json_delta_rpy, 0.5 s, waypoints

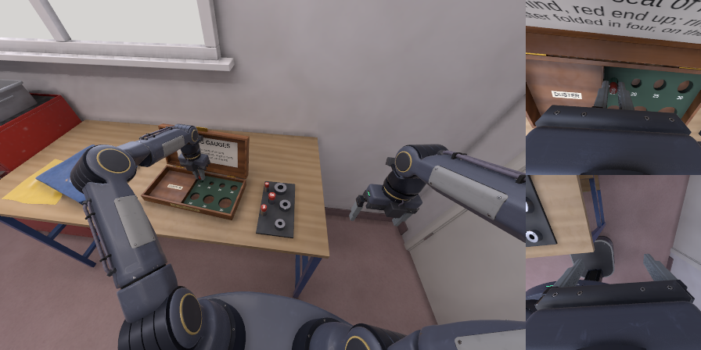R 378 -266 992, 0 0 -100, 0 -100 0, 110. L 583 367 852, 0 0 -100, -10 -99 0, 16. Base. Head 8 47. Camera 51 11 1480, 67 10 -73, 14 -99 0

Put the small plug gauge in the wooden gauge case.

{"right": {"position": {"x": 0.2, "y": 0.1, "z": 0.0}, "rotation": {"roll": 0.0, "pitch": -0.1, "yaw": 0.0}}, "left": {"position": {"x": 0.7, "y": 0.3, "z": 11.4}, "rotation": {"roll": 0.1, "pitch": -0.2, "yaw": 0.0}, "grip": 0.20}, "base": {"forward": 0.1, "left": 0.0, "turn_left": 0.0}}
